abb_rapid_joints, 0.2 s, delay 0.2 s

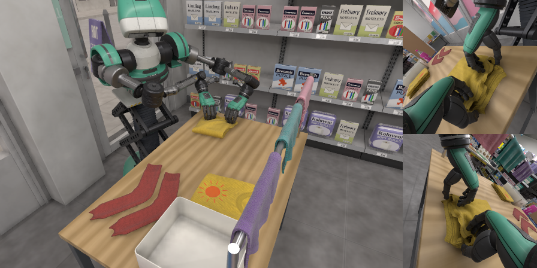R joints 83 -13 -95 89 36 -109 116, 397 180 22, 4 -1 -100, 95 -31 5, 32, tips 15 24 124, 21 71 125, 4 71 125, -13 70 122, -28 72 109. L joints 56 55 -44 88 103 -83 -74, 501 240 21, -1 -4 -100, 9 99 -4, 31, tips 15 -23 124, 21 -69 125, 4 -69 125, -12 -68 121, -28 -71 109. Torso joints 170. Base. Camera 1228 -638 666, -62 56 -55, 68 74 -2
T_ROB_R: MoveAbsJ [83.4,-13.4,-95.1,88.9,36.2,-108.6,116.0], vmax, fine, tool0;
T_ROB_R: g_MoveTo 32.1;
T_ROB_R: Set_thumb [15.1,23.6,124.3];
T_ROB_R: Set_index [21.1,70.9,125.2];
T_ROB_R: Set_middle [4.0,70.5,124.8];
T_ROB_R: Set_ring [-12.6,69.5,121.8];
T_ROB_R: Set_little [-27.6,72.1,109.1];
T_ROB_L: MoveAbsJ [55.8,54.9,-43.6,88.4,102.8,-83.1,-74.3], vmax, fine, tool0;
T_ROB_L: g_MoveTo 31.1;
T_ROB_L: Set_thumb [15.1,-23.3,124.4];
T_ROB_L: Set_index [20.9,-69.3,125.4];
T_ROB_L: Set_middle [4.2,-69.4,124.9];
T_ROB_L: Set_ring [-12.3,-68.1,121.5];
T_ROB_L: Set_little [-28.0,-71.1,109.3];
Set_torso [170.3];
Set_base [0.0,0.0,0.0];

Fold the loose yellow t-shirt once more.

T_ROB_R: MoveAbsJ [83.4,-12.9,-94.9,88.2,36.3,-107.7,115.2], vmax, fine, tool0;
T_ROB_R: g_MoveTo 21.1;
T_ROB_R: Set_thumb [15.2,29.0,124.4];
T_ROB_R: Set_index [21.1,64.4,125.3];
T_ROB_R: Set_middle [4.0,65.3,125.7];
T_ROB_R: Set_ring [-12.6,61.5,121.9];
T_ROB_R: Set_little [-27.7,64.2,109.2];
T_ROB_L: MoveAbsJ [55.7,54.6,-43.9,88.9,102.2,-82.8,-73.4], vmax, fine, tool0;
T_ROB_L: g_MoveTo 18.8;
T_ROB_L: Set_thumb [15.3,-30.4,124.5];
T_ROB_L: Set_index [20.9,-63.1,125.2];
T_ROB_L: Set_middle [4.2,-63.1,125.7];
T_ROB_L: Set_ring [-12.3,-61.6,121.5];
T_ROB_L: Set_little [-27.0,-63.3,109.3];
Set_base [0.0,-0.2,0.0];
